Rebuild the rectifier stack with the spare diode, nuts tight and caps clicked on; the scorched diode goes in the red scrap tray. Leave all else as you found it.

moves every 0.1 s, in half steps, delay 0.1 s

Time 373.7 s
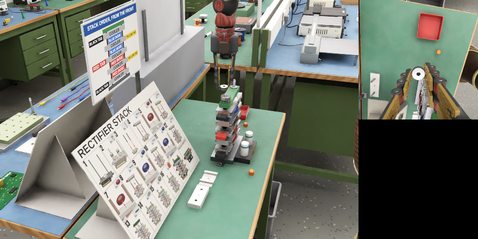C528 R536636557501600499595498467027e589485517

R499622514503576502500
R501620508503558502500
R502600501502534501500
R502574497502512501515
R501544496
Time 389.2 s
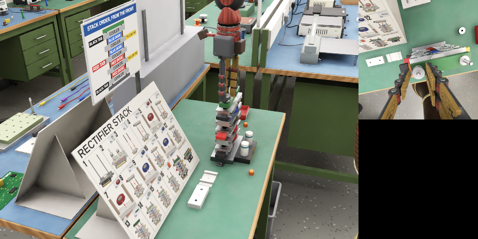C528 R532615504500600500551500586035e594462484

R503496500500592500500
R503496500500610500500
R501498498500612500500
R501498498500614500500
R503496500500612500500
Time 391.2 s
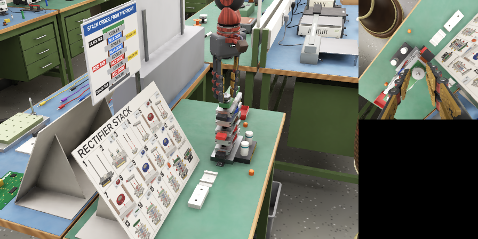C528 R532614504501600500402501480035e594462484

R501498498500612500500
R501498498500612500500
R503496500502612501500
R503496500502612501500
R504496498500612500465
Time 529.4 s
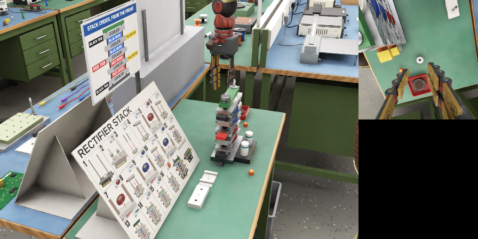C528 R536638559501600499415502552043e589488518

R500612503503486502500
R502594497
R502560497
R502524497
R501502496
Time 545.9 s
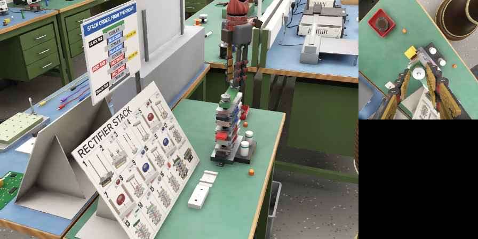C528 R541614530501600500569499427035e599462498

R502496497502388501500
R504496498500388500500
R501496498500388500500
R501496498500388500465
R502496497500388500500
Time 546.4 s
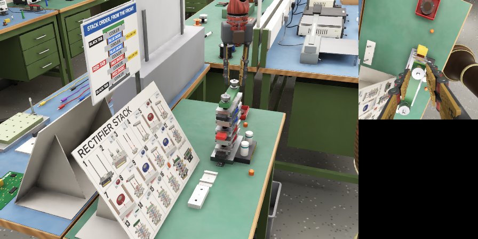C528 R541614530500600500598500522035e599462497

R502496497500396500500
R502496497500434500500
R502498497500484500500
R504498498500544500500
R504498498500588500500
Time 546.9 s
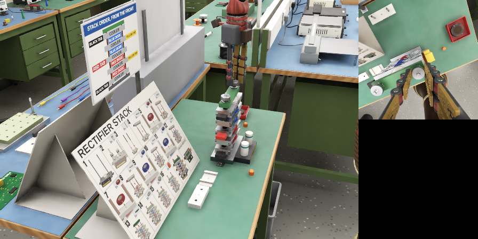C528 R541614530501600500572500570028e599462497

R504498498500608500500
R504498498500612500500
R502498497500614500500
R502498497500614500500
R502498497500612500500
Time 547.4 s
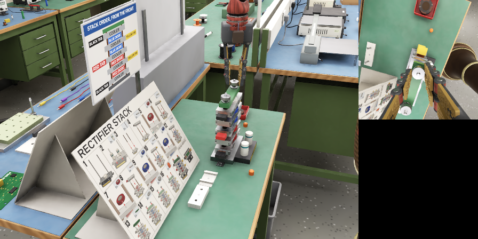C528 R541614530500600500597500477028e599462497

R502498497500612500500
R501498498501612498500
R501498498500612500500
R501498498500612500500
R501498498502612501500
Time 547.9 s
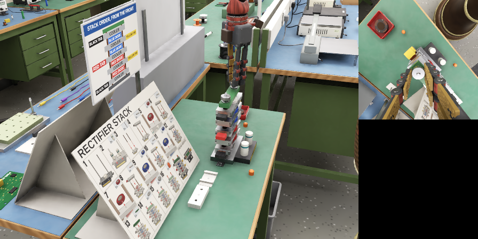C528 R541614530501600500530500404028e599462497

R501498498502612501500
R501498498500614500500
R501498498500614500500
R501498498502612501500
R501498498502612501500
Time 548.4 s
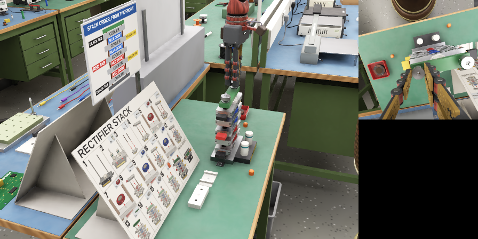C528 R541614529501600500432500426028e599462497

R501498498502612501500
R501498498502612501500
R501498498500612500500
R502498501500612500500
R503498500500612500500
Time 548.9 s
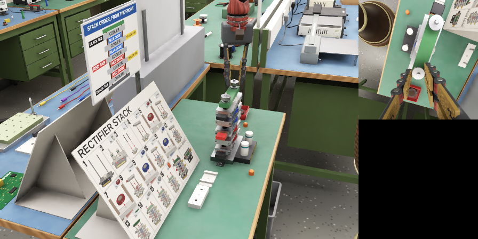C528 R541614529500600500402500521028e599462498

R503498500501612498500
R503498500501612498500
R503498500501614498500
R503498500502614501510
R503498500502612501507
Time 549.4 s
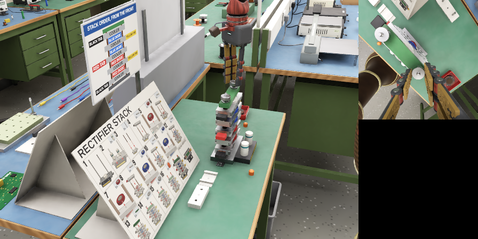C528 R541614529501600500469500595028e599462497

R503498500500604500500
R503498500501566498500
R503498500501524498500
R501496498500504500500
hold
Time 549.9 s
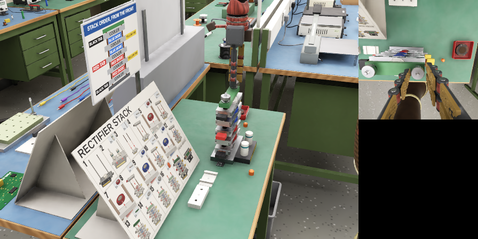C528 R541614530501600500529500596035e599463498

hold
hold
R502496497500454500500
R502496497500406500500
R502496497500388500500
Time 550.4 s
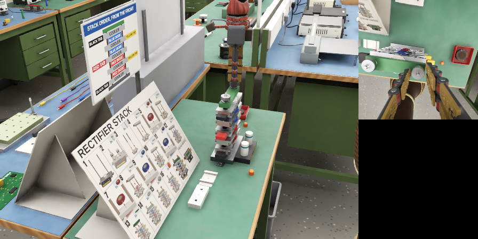C528 R541614530501600500496500600035e599462497

R502496497500388500500
R502496497500388500500
R501496498500388500500
R501498498500388500500
R501498498500388500500
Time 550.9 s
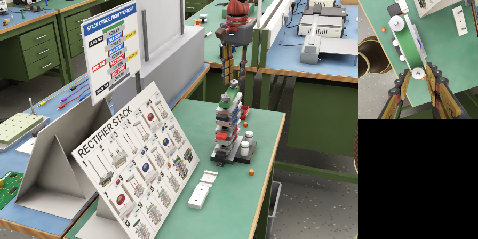C528 R541614530501600500412500547035e599462497

R504496498500388500500
R504496498500386500500
R502496497500386500500
R502496497500388500500
R501496498500388500500
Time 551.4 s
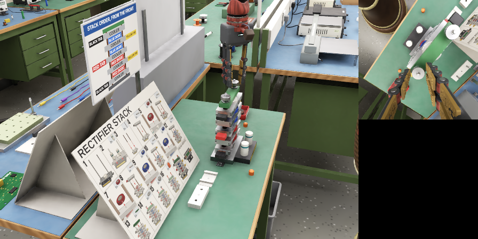C528 R541614529500600501415500447035e599462497

R501496498498388499500
R502496497498388499500
R502498497500388500500
R501498498502388501500
R501496498500388500500
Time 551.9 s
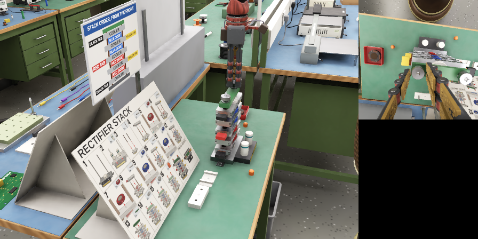C528 R541614529500600500502500400035e599462497

R502494497500388500500
R502496497500388500500
R502498497500386500500
R501498498500386500500
R501496498500388500500
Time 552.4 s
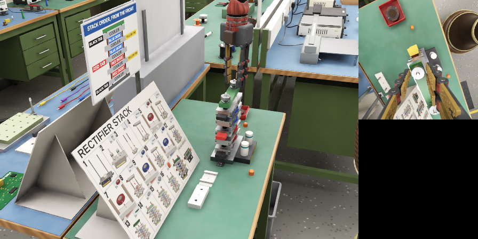C528 R541614529501600500588499452035e599462497

R502496497500388500500
R502496497500388500500
R504496498500388500465
R503496500499388502500
R501496498499396502500
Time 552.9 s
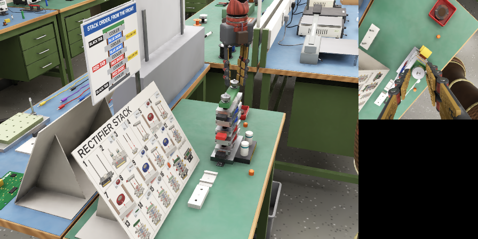C528 R541614529501600500586499551035e599462497

R502496497500434500500
R502496497500482500500
R502496497500542500500
R502496497500588500500
R502496497500610500500
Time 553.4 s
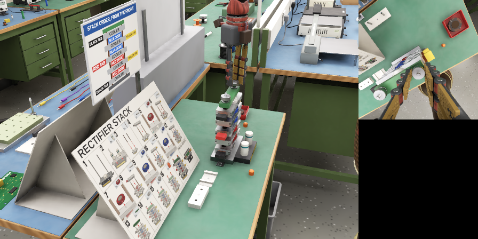C528 R541614529500600500587500549028e599462497

R502496497500614500500
R502496497500612500500
R502496497500612500500
R502496497500612500500
R502496497500612500500
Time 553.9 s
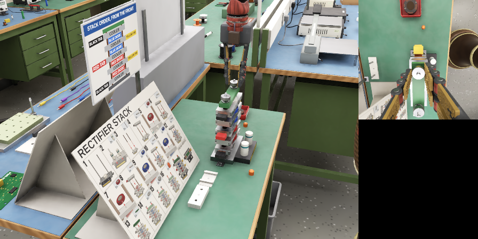C528 R541614530500600500586500449027e599462497

R502496497500612500500
R502496497500614500500
R502496497500614500500
R502496497500612500500
R501496496500612500500
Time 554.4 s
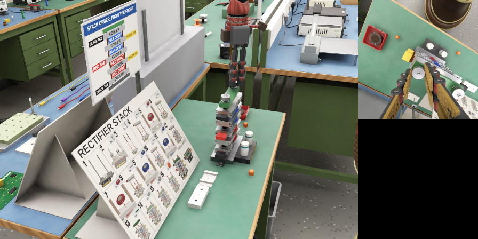C528 R541614530500600500510500400027e599462497

R501496496500612500500
R501496496500612500500
R501496496500612500500
R501496496500612500500
R501496496500612500500
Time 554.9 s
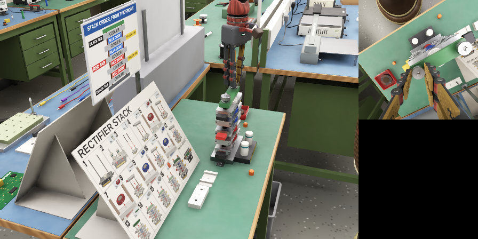C528 R541614530500600500414500450027e599462497

R501496496500614500500
R501496496500614500500
R501496496500612500500
R501496496500612500500
R501496496500612500500
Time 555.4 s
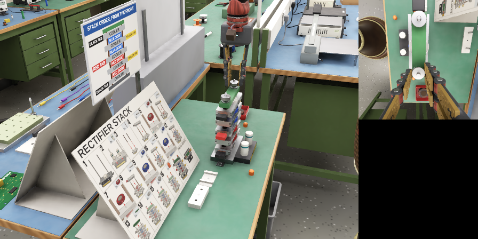C528 R541615529500600500413500549027e599462497

R501496496500612500500
R500496497500612500500
R501496498500612500510
R501496498500612500507
R502496497500606500500
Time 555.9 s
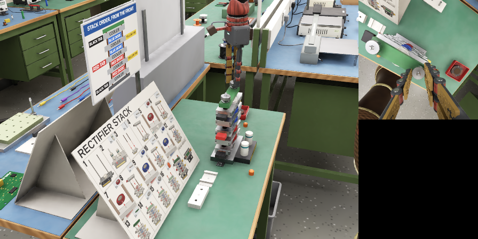C528 R541615529501600500498500600028e599462497

R502496497500568500500
hold
hold
R501498498
hold
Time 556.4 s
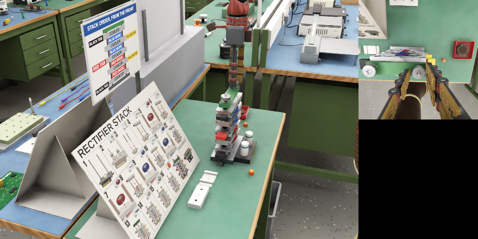C528 R541615529501600500528500596035e599462497

hold
hold
R502496497500454500500
R504496498500408500500
R501496498500390500500
R501496498500388500500
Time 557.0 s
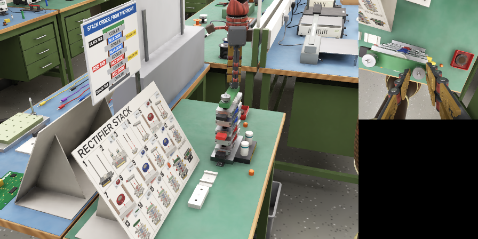C528 R541615529501600500485500599035e599463497

R501496498500388500500
R504496498500388500500
R504496498500388500500
R502496497499388502500
R501496498500386500500
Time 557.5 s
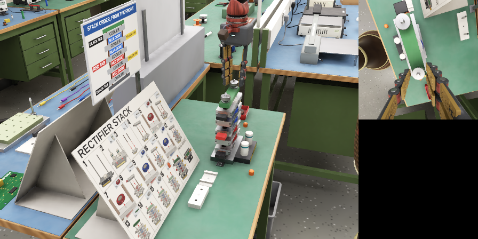C528 R541615529501600500407500537035e599462497

R503496500500388500500
R502498497500388500500
R502498497500388500500
R502496497500388500500
R501496498500388500500
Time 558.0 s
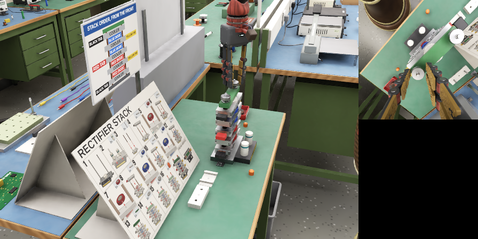C528 R541615529500600500421500439035e599462497

R501496498500388500500
R501496498500388500500
R504496498500388500500
R504496498500388500500
R502496497500388500500
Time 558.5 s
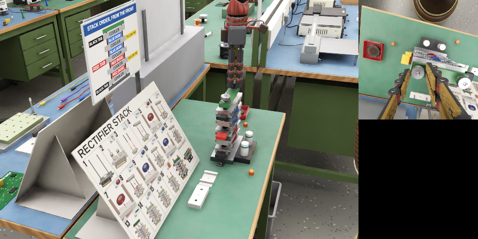C528 R541615529500600500513500401035e599462497

R501496498500388500500
R501498498500386500500
R501498498500386500500
R502496497502388501500
R502496497502388501500
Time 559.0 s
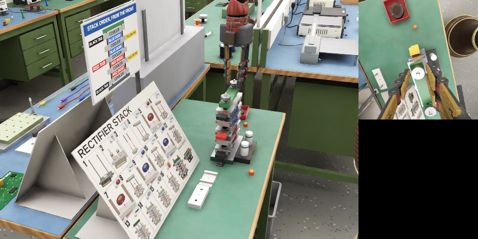C528 R541615529501600500592499461035e599462497

R502496497500388500500
R502496497500388500465
R501496498500388500500
R503496500500396500500
R501496498500434500500
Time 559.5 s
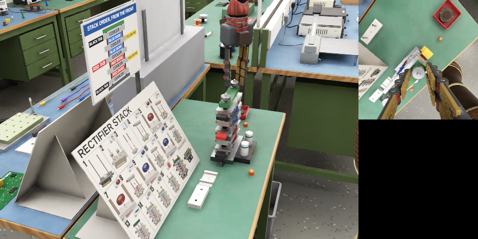C528 R541615529501600500580499559035e599462497

R502496497500484500500
R502496497500542500500
R502496497500588500500
R502496497500610500500
R502496497500614500500
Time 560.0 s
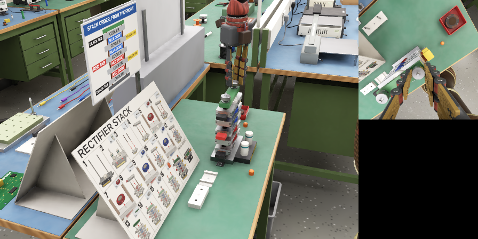C528 R541615529501600500592499539028e599462497

R502496497500612500500
R502496497502612501500
R502496497502612501500
R502496497500612500500
R502496497499612502500
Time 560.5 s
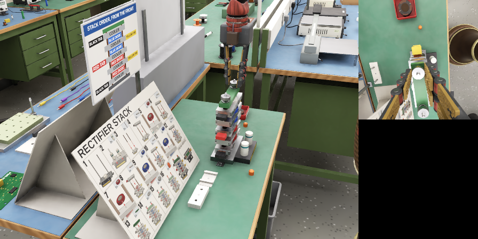C528 R541615530501600500580500440028e599462497

R502496497500612500500
R502496497500614500500
R502496497502614501500
R502496497502612501500
R502496497502612501500
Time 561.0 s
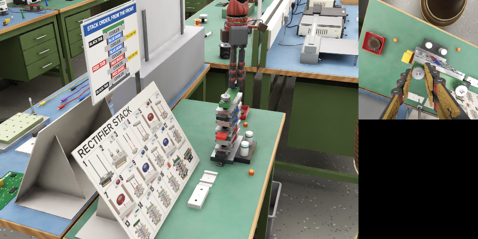C528 R541615530501600500489500401028e599462497

R501496496502612501500
R501496496500612500500
R501496496500612500500
R502496497500612500500
R502496497500612500500
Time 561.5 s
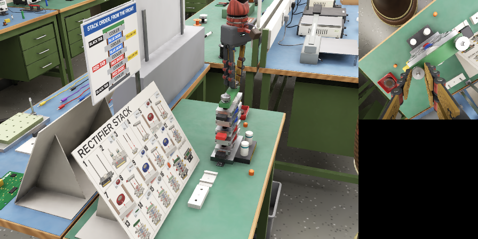C528 R541615529500600500409500459028e599463497

R502496497500614500500
R502496497500614500500
R502496497500612500500
R502496497500612500500
R502496497501612498500
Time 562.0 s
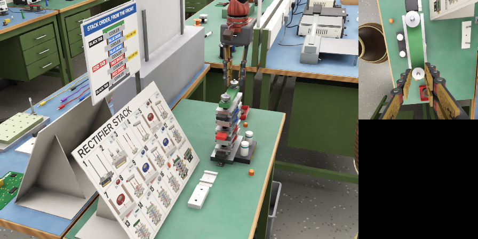C528 R541615529500600500419500558028e599462497

R502498497501612498500
R502496497500612500510
R502496497500612500507
R502496497500606500500
R502496497502568501500
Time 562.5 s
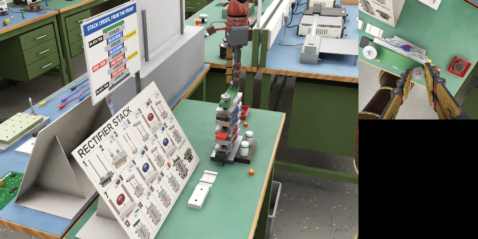C528 R541615529501600500508500600028e599463497

hold
hold
R501498498
hold
hold
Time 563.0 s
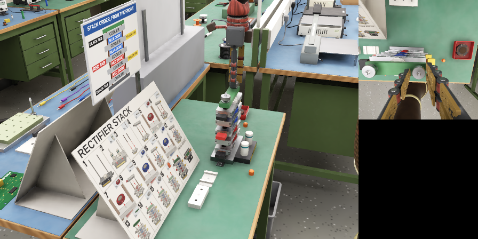C528 R541615529500600501528499596035e599463497

hold
hold
R502496497500456500500
R502496497500410500500
R502496497500392500500
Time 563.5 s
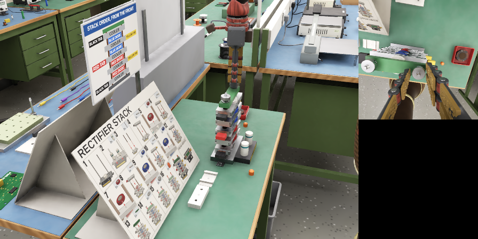C528 R541615529500600500496500600035e599463497

R503496500500390500500
R503496500500390500500
R501496498500390500500
R502496497500392500500
R502496497500392500500
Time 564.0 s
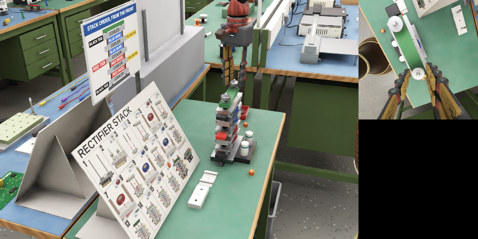C528 R541615529500600500413500550035e599462497

R502496497500390500500
R501498498500390500500
R503498500500390500500
R503496500500390500500
R502496497501392498500
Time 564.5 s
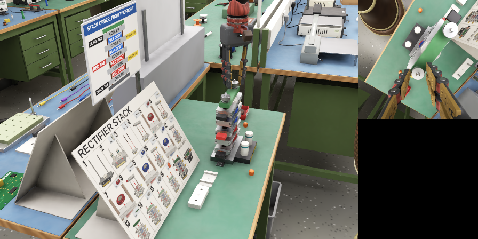C528 R541615529500600500412500452035e599463498

R502496497501392498500
R502496497500390500500
R501496498500390500500
R501496498500390500500
R501496498500390500500
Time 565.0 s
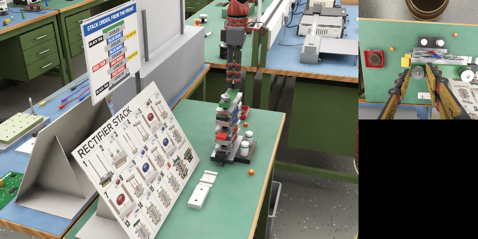C528 R541615529500600500484500401035e599463497

R504496498500390500500
R504496498500392500500
R502496497500392500500
R501498498500390500500
R501498498500390500500
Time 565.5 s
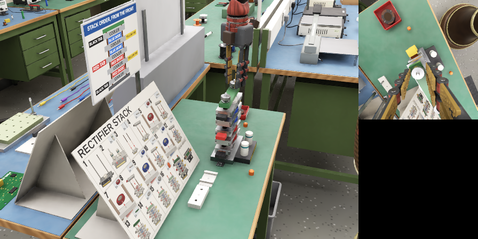C528 R541615529500600500575500434035e599462497

R501496498500390500500
R502496497500390500500
R502496497500392500465
R502496497500392500500
R501496498500398500500
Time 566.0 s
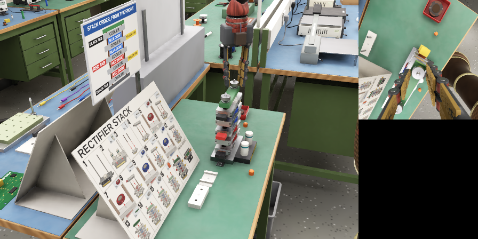C528 R541615529501600500592499538035e599463497

R501496498500434500500
R502496497500484500500
R502496497500542503500
R502496497500586503500
R502496497500606500500
